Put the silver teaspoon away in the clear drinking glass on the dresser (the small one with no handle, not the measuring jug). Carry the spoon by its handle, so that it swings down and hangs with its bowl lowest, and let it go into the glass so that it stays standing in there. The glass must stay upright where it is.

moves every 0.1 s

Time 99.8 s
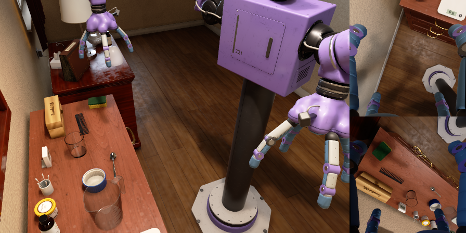C540 R423633529500600500528500404195t500390679i609500679m500609679r391500679 L574621352483594470401484507195t500610679i610500679m500390679r390500679

hold
Ri503500499r497500499
Ri513500494r487500494
Ri523500489r477500489
Ri526500486r474500486
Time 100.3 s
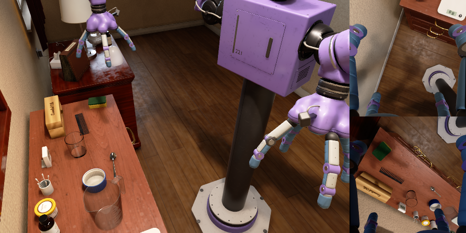C540 R423633529500600500528500404195t500390679i626500672m500609679r374500672 L574621352483594470401484507195t500610679i610500679m500390679r390500679

Ri522500486r478500486
Ri515500489r485500489
hold
Ri504500496r496500496
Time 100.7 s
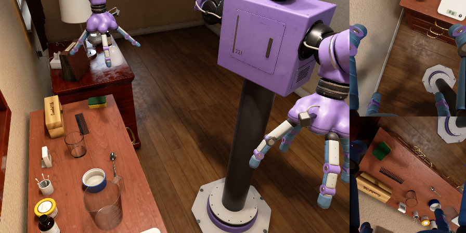C540 R423633529500600500528500404195t500390679i644500659m500609679r356500659 L574621352483594470401484507195t500610679i610500679m500390679r390500679

Rt500501500m500499500
R499504497498499499500t500512500m500488500
R498509493494498498500
R496516488490497496500t500510500m500489500
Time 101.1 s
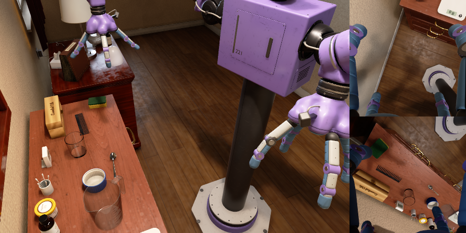C540 R422636527502600494530494405177t500402679i642500662m500598679r358500662 L574621352483594470401484507195t500610679i610500679m500390679r390500679

R494521483485496495500t500506499m500490499
R493524479483496495500t500505500m500489500
R493524478482496496500t500506500m500489500
R494522477481497496500t500507500m500488500
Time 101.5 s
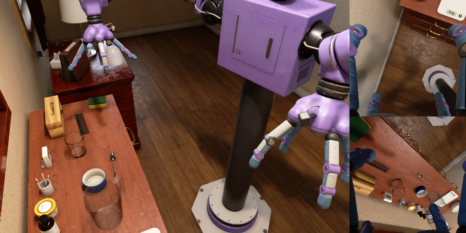C540 R420645518511595471534469411157t500409679i641500662m500585679r359500662 L574621352483594470401484507195t500610679i610500679m500390679r390500679

R494521476481498496500t500508500m500489500
R493520476481498497500t500508500m500489500
R493518476481499498500t500508500m500488500
R493516477481500498500t500508500m500488500
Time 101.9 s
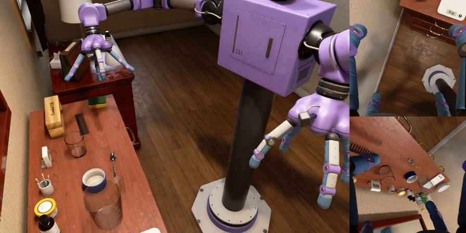C540 R418653507517582446534444425133t500419679i641500662m500571679r359500662 L574621352483594470401484507195t500610679i610500679m500390679r390500679

R492516478481501499500t500508500m500488500
R492515477480501499500t500508500m500488500
R492513477480502500500t500508500m500488500
R491511477481503500500t500511500m500488500
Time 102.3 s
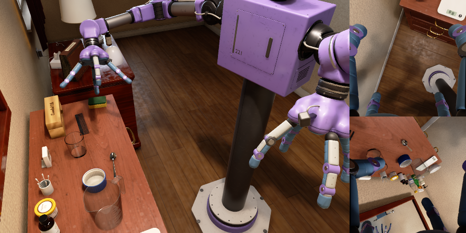C540 R415658496517564425532424443108t500429679i641500662m500557679r359500662 L574621352483594470401484507195t500610679i610500679m500390679r390500679

R491510479481504500500t500512500m500488500
R491508479481505501500t500512500m500487496
R490506480481506501500t500512500m500487491
R489503481482506501500t500512500m500489489
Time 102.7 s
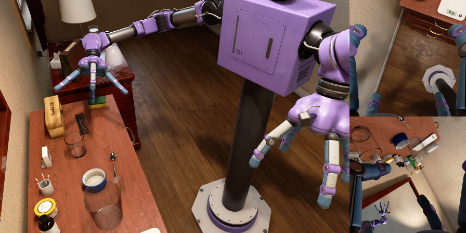C540 R411660487511540409529411464076t500445679i641500662m500541673r359500662 L574621352483594470401484507195t500610679i610500679m500390679r390500679

R488501483482507501500t500512498m500488488
R487497485482508501500t500512493m500489492
R486494486482509501500t500511489m500490495
R484490487483509502500t500511489m500493498
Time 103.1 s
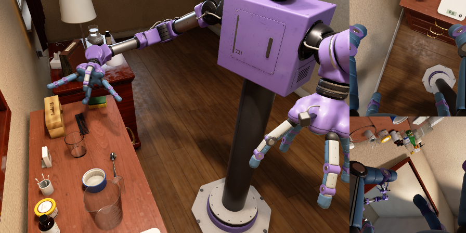C540 R405658480500515401528405485048t500461670i641500662m500528663r359500662 L574621352483594470401484507195t500610679i610500679m500390679r390500679

R483487488483510502500t500513491m500494500
R481484490483510501500m500495500
R480481492484511501500t500507497m500496500
R479476492484512502500t500504499
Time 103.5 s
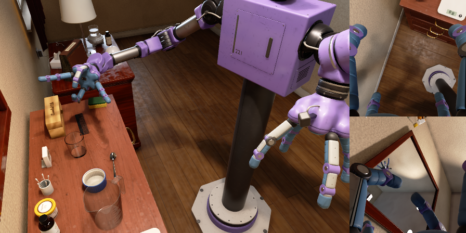C540 R396649476485491402529404504030t500473663i641500662m500522663r359500662 L574621352483594470401485507195t500610679i610500679m500390679r390500679

R478474492485513502500t500504500
R476473490486514502500t500504500
R476471487488515502500t500502499m500498499
R477469483490517502500t500503498i502500498m500495497r498500498
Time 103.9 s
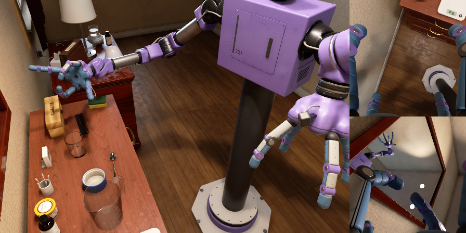C540 R385637471466473410534407516025t500477663i641500662m500521662r359500662 L574621352483594470401485507195t500610679i610500679m500390679r390500679

R477467479492518502500t500502500i505500496m500501500r495500496
R478465477494519502500m500502501
R479463478495520502500i505500496r495500496
R480461480496520500500i504500496m500501501r496500496
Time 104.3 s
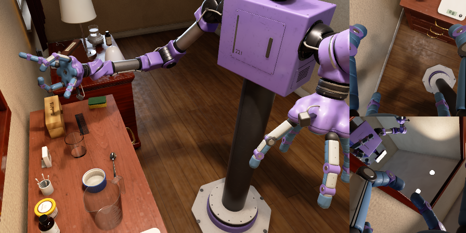C540 R375622463444464425541410513024t500478663i644500659m500522663r355500659 L574621352483594470401485507195t500610679i610500679m500390679r390500679

R480459482496519499500i502500498r498500498
R482459485496519497500
R484461487496519495500
R487466489497519493500
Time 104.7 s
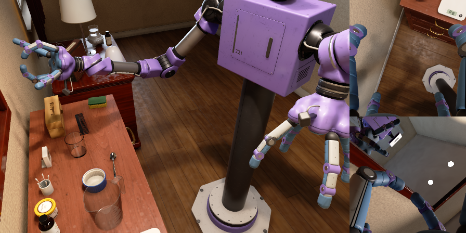C540 R367606457425464445539408507024t500478663i646500658m500522663r354500657 L574621352483594470401485507195t500610679i610500679m500390679r390500679

R491472491497517491500
R495482492496516489500
R498492491497514486500
R502503489498512484500
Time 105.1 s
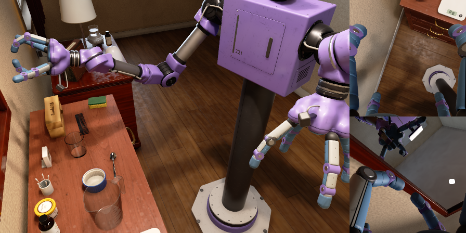C540 R364601454410477463523403504024t500478663i646500658m500522663r354500657 L574621352483594470401485507195t500610679i610500679m500390679r390500679

R505513488498509483500
R507523487499507482500
R509529485500506482500
R512534485500505481500
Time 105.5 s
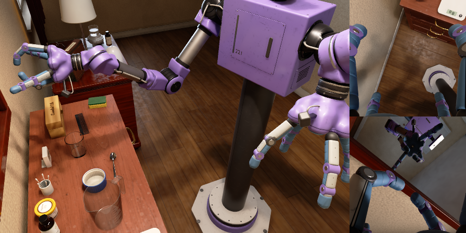C540 R367612449404502473497400504024t500478663i646500658m500522663r354500657 L574621352483594470401485507195t500610679i610500679m500390679r390500679

R514537485501503480500
R516541485502502480500
R517544485502501481500
R519545485503501481500
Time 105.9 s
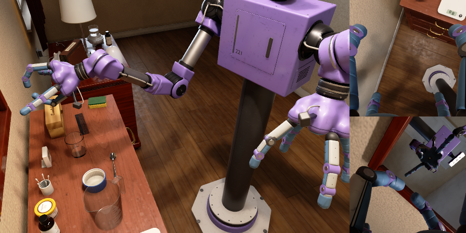C540 R375631442407529476470405502024t500478663i646500658m500522663r354500657 L574621352483594470401485507195t500610679i610500679m500390679r390500679

R520545487504500480500
R522545488504500481500
R522546490504500481500
R524546491504499481500
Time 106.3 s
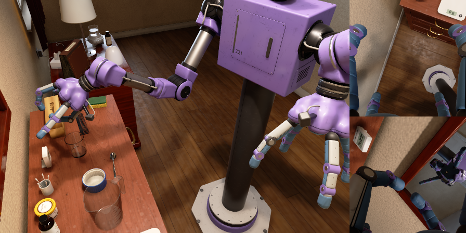C540 R385651438419554478445416496024t500478663i646500658m500522663r354500657 L574621352483594470401485507195t500610679i610500679m500390679r390500679

R524544492504499481500
R526545493504499482500
R527544494505499482500
R528544496505499481500
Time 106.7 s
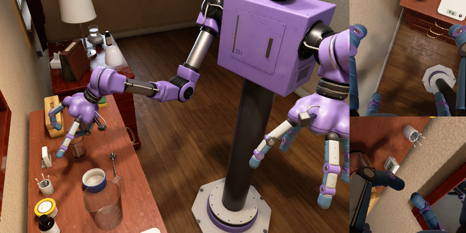C540 R397671435436575482426434490024t500478663i646500658m500522663r354500657 L574621352483594470401485507195t500610679i610500679m500390679r390500679

R528543497504499481500
R529542499504500481500
R530542501505500482500
R531541503505499481500
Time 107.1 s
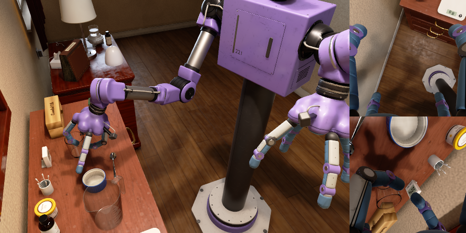C540 R410690436458590487411456486024t500478663i646500658m500522663r354500657 L574621352483594470401484507195t500610679i610500679m500390679r390500679

R532541504505499481500
R532539506505500481500
R533539507506501481500
R530534509506501482500
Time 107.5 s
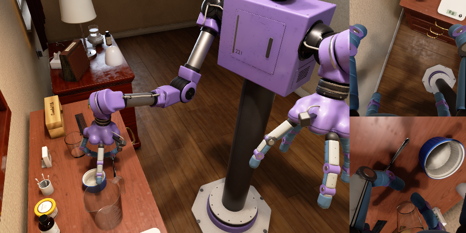C540 R425707439483598495403483484024t500478663i646500658m500522663r354500657 L574621352483594470401484507195t500610679i610500679m500390679r390500679

R526528509505500485500
R520521508503500488500
R514515506502501491500
R508509503502501494500
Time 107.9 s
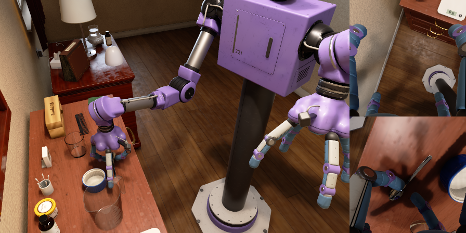C540 R434715442499600500401499484024t500478663i646500658m500522663r354500657 L574621352483594470401484507195t500610679i610500679m500390679r390500679

hold
R501500500
hold
hold
R500502499
